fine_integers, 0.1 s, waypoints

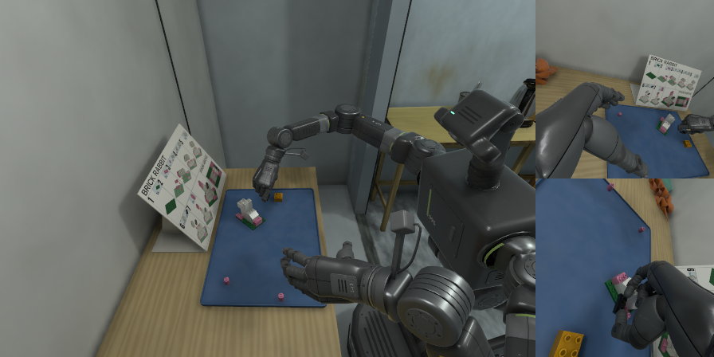R 579 -289 75, 20 -9 -98, 40 92 0, 10, tips 18 28 107, 19 63 108, 7 44 65, -10 41 58, -21 41 52. L 501 166 335, 0 -84 -54, -100 -3 4, 96, tips 15 12 123, 21 -106 124, 4 -106 125, -13 -107 122, -28 -104 102. Camera 597 504 789, -3 -78 -62, -99 8 -6
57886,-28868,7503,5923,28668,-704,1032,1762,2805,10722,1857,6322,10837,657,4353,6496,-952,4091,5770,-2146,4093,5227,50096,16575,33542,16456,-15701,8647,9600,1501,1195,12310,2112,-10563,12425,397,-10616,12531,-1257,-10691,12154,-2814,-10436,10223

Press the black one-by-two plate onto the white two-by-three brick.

63036,-28603,10652,9611,27669,-1051,0,1719,3366,10320,1972,5451,10426,656,4453,6362,-1053,4179,5601,-2128,4129,5133,50069,16611,33581,16446,-15711,8664,9600,1501,1194,12310,2112,-10562,12425,397,-10616,12531,-1257,-10691,12154,-2815,-10435,10223
